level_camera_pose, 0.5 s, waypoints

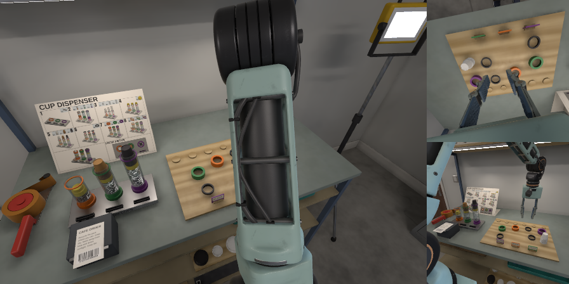R 115 502 606, -5 99 9, -89 0 -45, 48. Base. Camera 691, 0 65 76, 100 0 0
R529625401495599509411500455048 B500500500

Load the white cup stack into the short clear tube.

R559640409494599512410500457048
